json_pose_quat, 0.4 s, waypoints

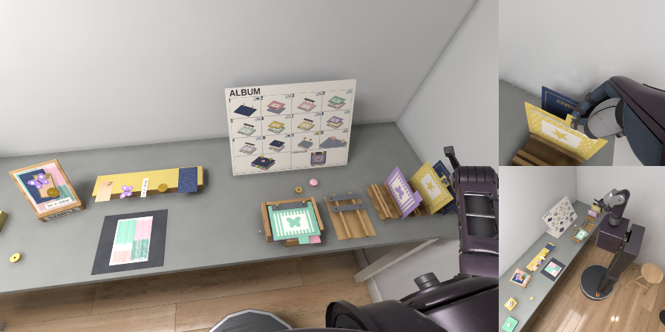R 350 -659 984, 42 -7 -91, -12 -99 2, 0, tips 13 36 104, 19 44 105, 5 44 105, -8 34 53, -17 33 48. Base. Camera 121 -22 1576, 57 -14 -81, -24 -97 0
{"arm": {"position": [0.350, -0.659, 0.984], "rotation": [0.023, 0.974, -0.057, 0.217], "gripper": 0.000, "thumb": [0.013, 0.036, 0.104], "index": [0.019, 0.044, 0.105], "middle": [0.005, 0.044, 0.105], "ring": [-0.008, 0.034, 0.053], "little": [-0.017, 0.033, 0.048]}, "base": [0.000, 0.000, 0.000]}

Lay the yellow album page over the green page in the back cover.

{"arm": {"position": [0.344, -0.642, 1.044], "rotation": [0.026, 0.965, 0.015, 0.259], "thumb": [0.019, 0.073, 0.078], "index": [0.016, 0.025, 0.094], "middle": [0.003, 0.024, 0.091], "ring": [-0.008, 0.034, 0.051], "little": [-0.017, 0.033, 0.045]}}
